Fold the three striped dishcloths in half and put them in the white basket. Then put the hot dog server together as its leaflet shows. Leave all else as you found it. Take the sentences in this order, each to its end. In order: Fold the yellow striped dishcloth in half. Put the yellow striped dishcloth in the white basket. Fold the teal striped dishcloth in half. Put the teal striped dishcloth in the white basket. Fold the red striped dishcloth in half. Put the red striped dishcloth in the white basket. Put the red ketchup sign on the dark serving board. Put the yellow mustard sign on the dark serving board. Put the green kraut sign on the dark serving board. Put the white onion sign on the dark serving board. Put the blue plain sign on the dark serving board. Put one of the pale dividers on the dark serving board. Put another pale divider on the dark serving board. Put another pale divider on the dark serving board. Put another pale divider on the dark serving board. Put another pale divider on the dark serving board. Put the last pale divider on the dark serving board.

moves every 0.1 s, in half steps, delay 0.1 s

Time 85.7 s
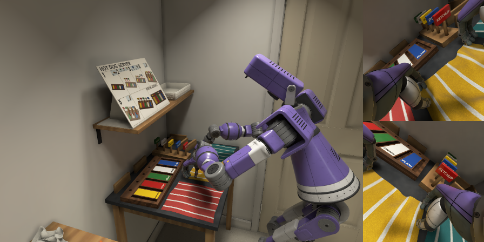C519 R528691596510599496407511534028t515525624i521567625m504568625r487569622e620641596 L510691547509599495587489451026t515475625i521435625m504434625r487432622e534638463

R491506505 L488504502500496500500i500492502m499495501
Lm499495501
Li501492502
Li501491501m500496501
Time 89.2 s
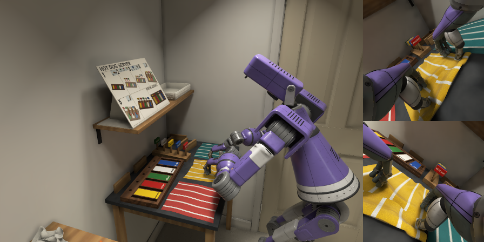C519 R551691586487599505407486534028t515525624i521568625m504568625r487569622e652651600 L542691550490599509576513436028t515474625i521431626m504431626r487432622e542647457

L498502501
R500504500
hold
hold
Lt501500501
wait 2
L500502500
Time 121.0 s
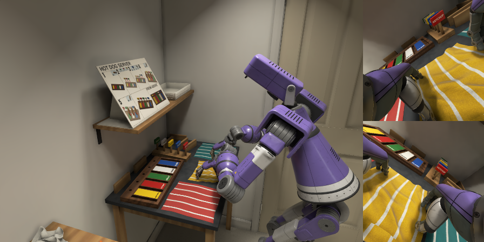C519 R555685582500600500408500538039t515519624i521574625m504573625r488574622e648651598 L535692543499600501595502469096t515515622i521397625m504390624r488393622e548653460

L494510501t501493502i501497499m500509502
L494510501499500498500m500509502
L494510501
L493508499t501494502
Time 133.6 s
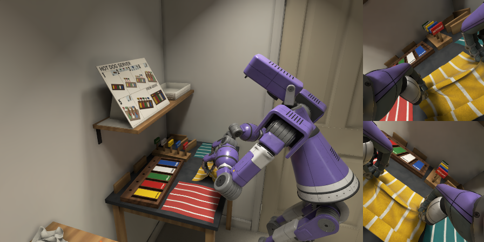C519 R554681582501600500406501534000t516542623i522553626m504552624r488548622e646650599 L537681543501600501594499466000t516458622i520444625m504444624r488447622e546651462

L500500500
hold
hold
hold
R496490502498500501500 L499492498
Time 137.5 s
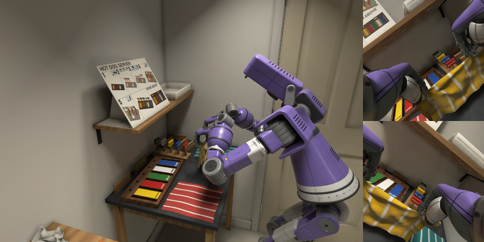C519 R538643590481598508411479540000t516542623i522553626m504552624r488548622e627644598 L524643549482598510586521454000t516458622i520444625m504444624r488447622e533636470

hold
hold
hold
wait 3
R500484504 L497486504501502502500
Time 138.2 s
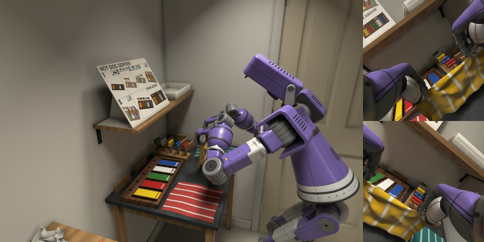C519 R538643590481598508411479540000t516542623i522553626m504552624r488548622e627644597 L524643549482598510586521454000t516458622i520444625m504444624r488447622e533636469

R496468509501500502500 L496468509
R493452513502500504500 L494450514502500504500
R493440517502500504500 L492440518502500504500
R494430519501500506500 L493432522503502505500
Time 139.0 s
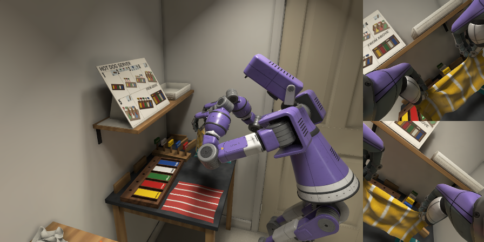C519 R536617598474596511412472539000t516542623i522553626m504552624r488548622e619631603 L521617558476596514584528453000t516458622i520444625m504444624r488447622e527622484

R504430528503502505500 L502428529504504507500e485432526
R504430529504500507500 L504430529506504506500e491438530
R508430532504500507500 L508432532506504506500e496442530
R512432535504502507500 L511432533504506507500e495434525
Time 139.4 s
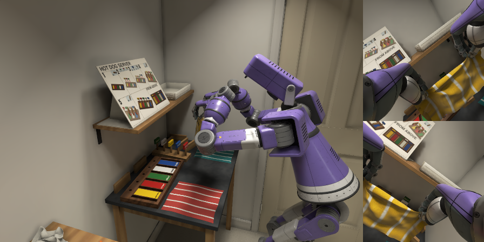C519 R537603604471595513414468539000t516542623i522553626m504552624r488548622e617624605 L522603563472595517581533451000t516458622i520444625m504444624r488447622e524611489

R513432536505502509500 L514432535505506509500e496424518
R516434539505502509500 L515434537507506508500e500420516
R518432542503502510500 L517432541507508508500e503422514
R518438542505502509500 L520434541506508506500e509424516
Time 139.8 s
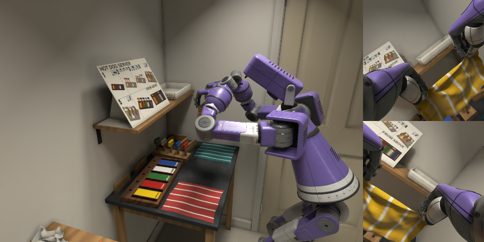C519 R540587613464592516417461539000t516542623i522553626m504552624r488548622e617614610 L525587573467592522576540449000t516458622i520444625m504444624r488447622e524591495

R518438542505504509500 L520436541506506506500e514430517
R519436544504504507500 L518436542506506506500
R519436544504502507500 L519438544506506506500
R519444544503502505500 L519444544503504505500
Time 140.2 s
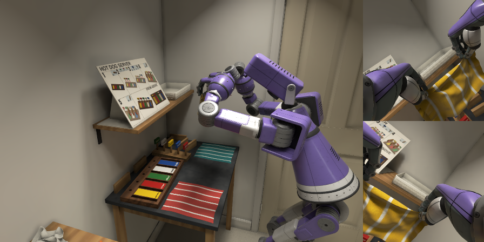C519 R544573623460589520420455540000t516542623i522553626m504552624r488548622e619605613 L530573582464589527572545447000t516458622i520444625m504444624r488447622e528578501

R520440546503502505500 L519440544503504505500
R521440548503502505500 L520440546505504504500e532454535
R521444548503502505500 L520444546505502504500e536440524
R519450544 L519450544505502504500e535438515
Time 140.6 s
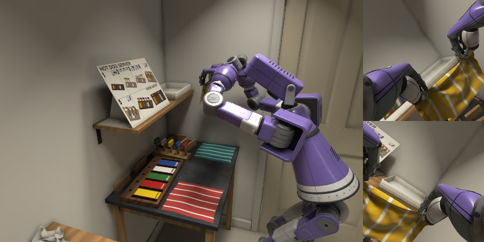C519 R549560633457588522422452540000t516542623i522553626m504552624r488548622e621597615 L534560592462588529569548446000t516458622i520444625m504444624r488447622e535568509

R516458539502500504500 L517456536e533446512
R512470527 L512468527
R507482517501502502500 L507480517501502502500
R503490510 L502490508
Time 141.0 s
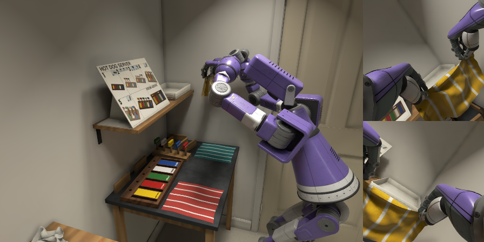C519 R552553639455587523423450540000t516542623i522553626m504552624r488548622e622591616 L537553599461587531568550446000t516458622i520443625m504444624r488447622e541560511

L501498502
hold
R500500500
hold
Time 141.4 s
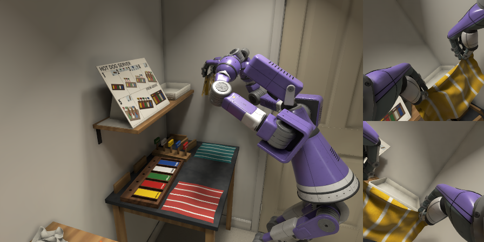C519 R552553640455586523423450540000t516542623i522553626m504552624r488548622e622591616 L537552599461587531568550446000t516458622i520443625m504444624r488447622e542560512

hold
hold
hold
B506502500
B518506500
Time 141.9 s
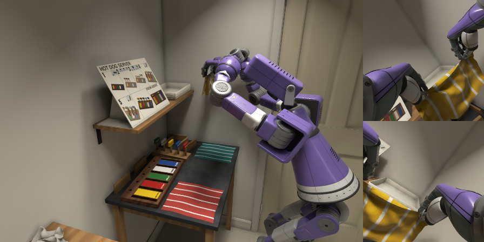C519 R552553640455586523423450540000t516542623i522553626m504552624r488548622e621591616 L537553599461587531568550446000t516458622i520443625m504444624r488447622e541560512

B533511500
B545514500
B552516500
B555517500
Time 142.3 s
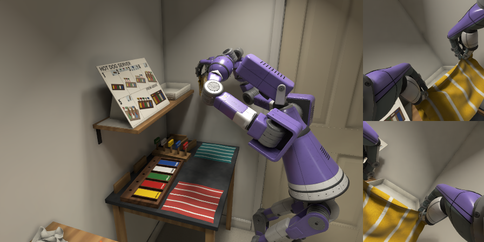C519 R540553644455586523423450540000t516542623i522553626m504552624r488548622e610591620 L525552603461586531568550446000t516458622i520443625m504444624r488447622e529560516

B552517500
B543515501
B532511501
B519506500
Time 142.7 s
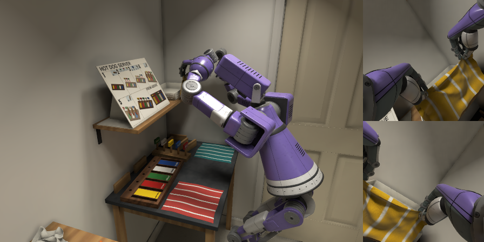C519 R514553653456587523423450540000t516542623i522553626m504552624r488548622e584591629 L499553613461587531568550446000t516458622i520443625m504444624r488447622e504560525

hold
hold
hold
hold
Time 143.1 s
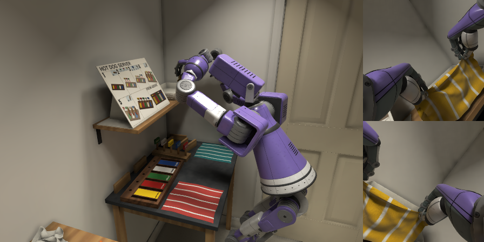C519 R513552654455586523423450540000t516542623i522553626m504552624r488548622e583591630 L498552613461587531568550446000t516458622i520443625m504444624r488447622e503560526

hold
hold
hold
hold
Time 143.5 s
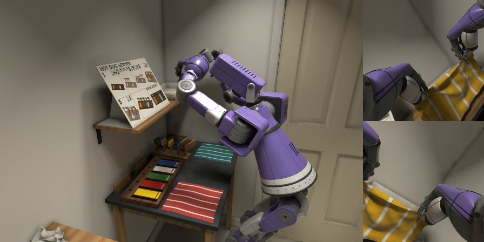C519 R513553654455587523423450540000t516542623i522553626m504552624r488548622e583591630 L498553613461587531568550446000t516458622i520443625m504444624r488447622e503560526

hold
hold
hold
hold
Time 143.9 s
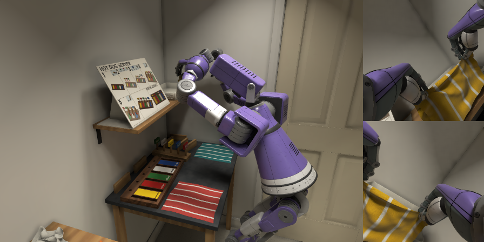C519 R513553654455586523423450540000t516542623i522553626m504552624r488548622e583591630 L498553613461587531568550446000t516458622i520443625m504444624r488447622e503560526

hold
hold
hold
hold
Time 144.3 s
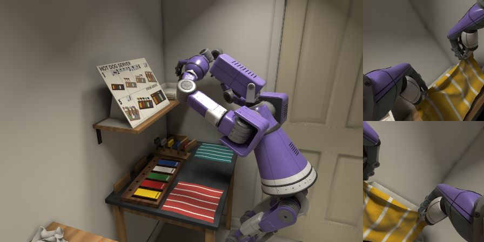C519 R513553654455586523423450540000t516542623i522553626m504552624r488548622e583591630 L498553613461587531568550446000t516458622i520443625m504444624r488447622e503560526

hold
hold
hold
hold
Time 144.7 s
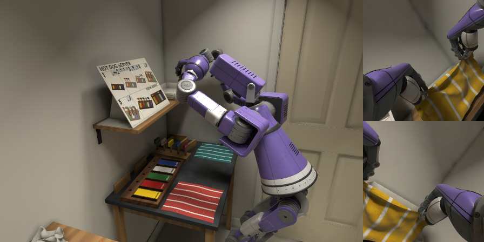C519 R513553654455586523423450540000t516542623i522553626m504552624r488548622e583591630 L498553613461587531568550446000t516458622i520443625m504444624r488447622e503560526

hold
hold
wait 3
R495502503 L495502503
R489506506 L488506507
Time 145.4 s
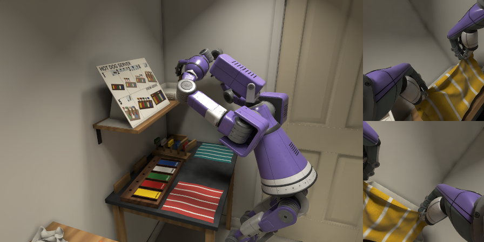C519 R513553654455586523423450540000t516542623i522553626m504552624r488548622e583591630 L498553613461587531568550446000t516458622i520443625m504444624r488447622e503560526

R482510509 L482510509
R477512512 L477512512500498500500
R473514512 L475514516
R473514512499500498500 L475514516499498498500
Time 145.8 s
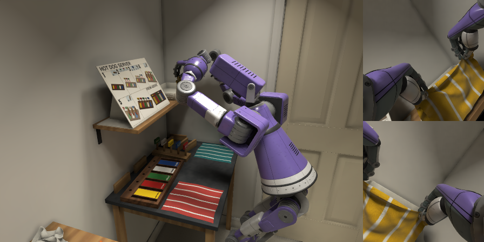C519 R508555656455587523423450540000t516542623i522553626m504552624r488548622e582591629 L494555616461587531568550447000t516458622i520443625m504444624r488447622e502562527

R473516512 L474516514
R474516511 L474516514
R473516512 L473516512500498500500
R473516512499500498500 L473516512
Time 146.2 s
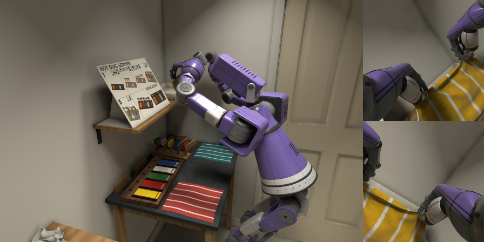C519 R503558659456587522423451540000t516542623i522553626m504552624r488548622e579591628 L488558619461587530569549447000t516458622i520444625m504444624r488447622e502564528

R474518511 L474518514499500498500
R474518511499500498500 L475518513499500498500
R473520512 L474520511499498498500
R474518511501500497500 L474520511499498498500
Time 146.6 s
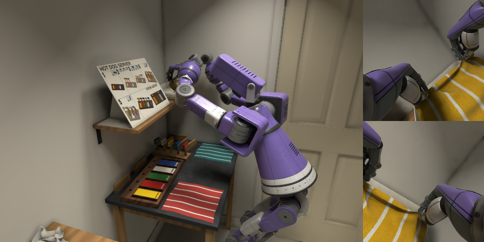C519 R497562662458588521422453541000t516542623i522553626m504552624r488548622e577591626 L482562622462588529570548447000t516458622i520444625m504444624r488447622e502567529

R476522511 L473520510499500498500
R473520510499500498500 L474520511499500498500
R473522510498500496500 L473522510498498496500
R476520511498500496500 L475522509e500502504
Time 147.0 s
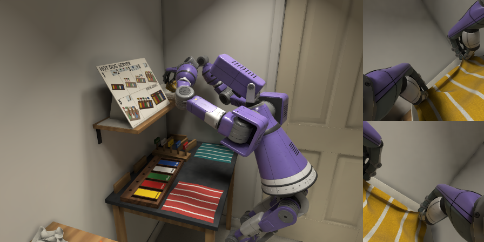C519 R491567664459589521421454541000t516542623i522553626m504552624r488548622e574590624 L476567624463589527571546447000t516458622i520444625m504444624r488447622e501569531

R476522511 L475522509499500498500
R475522509499500498500 L475520509499500498500
R475524509498500496500 L478524510498498496500
R477522508 L478524510498498496500
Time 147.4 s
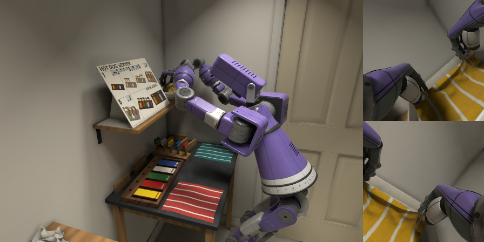C519 R486572666462590520420457541000t516542623i522553626m504552624r488548622e572589622 L471572626465590526573544447000t516458622i520444625m504444624r488447622e502571532

R477524508499500498500 L478526510496498497500
R477526508498500496500 L477526508
R477524508 L477524508499498498500
R477522508 L475522509
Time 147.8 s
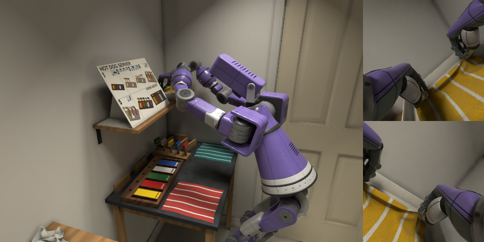C519 R481577668463591519419459542000t516542623i522553626m504552624r488548622e570588621 L467577628466591524574541447000t516458622i520444625m504444624r488447622e502573533

R476520511 L476522511
R476520511 L475520509500498500500
R477518508 L477516508
R479516507 L481514508
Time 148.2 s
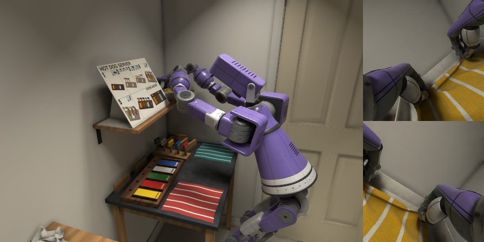C519 R476582670464591518419459542000t516542623i522553626m504552624r488548622e566585618 L461582630467591523575540448000t516458622i520444625m504444624r488447622e503575536

R485508506 L487510505500498500500
R490506503 L490506503
R496504502 L495504503
L498502501
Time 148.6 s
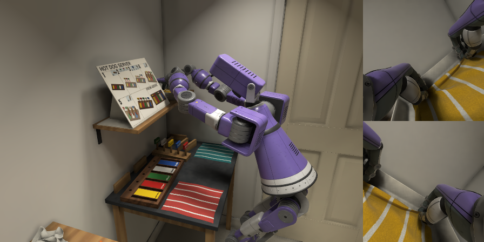C519 R473584671464591518419459542000t516542623i522553626m504552624r488548622e565583616 L458584631467591523576540449000t516458622i520444625m504444624r488447622e504576537

hold
hold
hold
Rt501510496i498493497m500500499r499504500 Lt501493497i500507498m500501499r500497500
Rt500498500i499502499m500506500r499511501 Lt500503501i501499500m500497501r500493500
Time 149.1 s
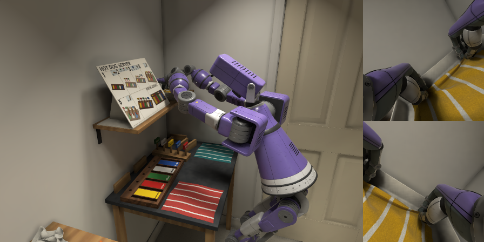C519 R473584671464591519419459542000t516542623i522553626m504552624r488548622e565583616 L458584631467591523576540449000t516458622i520444625m504444624r488447622e504576537

Rt499490501i499509500m500510501r500514500 Lt499511502i501494500m500493501r500492499
Rt500488502i499509500m500510501 Lt499512502i500493500r500492500
Rr501506499
Rt500496500m500502500 Lt500503501i500498501
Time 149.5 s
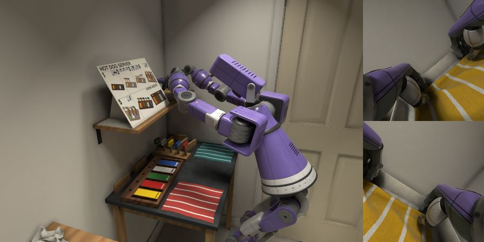C519 R473584671464591519419459542017t515532624i521563625m504563625r488563622e565583616 L458584631467591523576540449017t515469624i521437625m504437625r488437622e504576537

Rr500501500
Rt500499500
hold
R500498500 L500498500
Lt500500499
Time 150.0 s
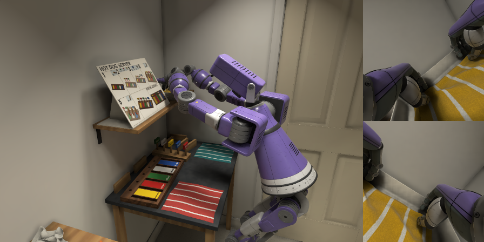C519 R473584671464591519419459542018t515531624i521564625m504564625r488564622e565583616 L458584631467591523576540449017t515469625i521437626m504437625r488437622e504576537

hold
L502500499
hold
L500500500
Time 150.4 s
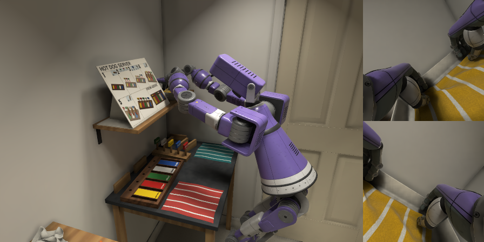C519 R473584671464591519419459542018t515530624i521564625m504564625r488564622e565583616 L458584631467591523576540449017t515469624i521437626m504437625r488437622e504576537

hold
R500498500 L500498500
R500488500 L500488500
R502476499 L502478499
R505466497501500497500 L506464499
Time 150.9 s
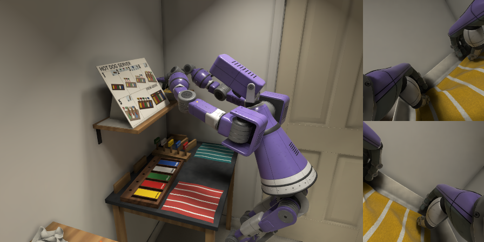C519 R473581671464591519419459542019t515530624i521564625m504564625r488564622e565580615 L458581631467591523576540449017t515469624i521437626m504437625r488437622e505574537

R507456496 L508456498501500502500
R512450493500500500500 L512452496e516466500
R516450491 L517450493e515460494
R525452491 L526450489501502502500e504464486
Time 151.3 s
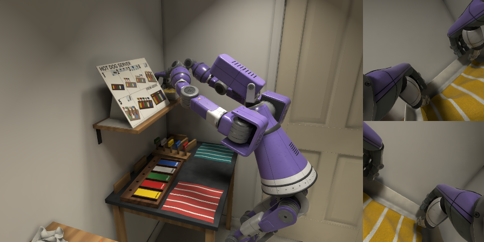C519 R475571669464592519418460542019t515530624i521564625m504564625r488564622e565569612 L461571630466591523575541449017t515469624i521437626m504437625r488437622e509567538

R531454486501500502500 L533454485
R536462483501500502500 L533462482501502502500
R540460481 L537462480
R540468481501500502500 L539468479501502502500
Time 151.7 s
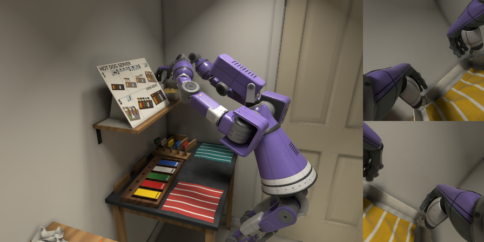C519 R483562666463591519419458541019t515530624i521564625m504563625r488564622e569575617 L468562626465590525574543448017t515469624i521437626m504437625r488437622e507563534

R541472480 L541470480501502502500
R544476481501500502500 L544476481501502502500
R546478480499500503500 L546478480
R544482481501500502500 L543482479501502502500
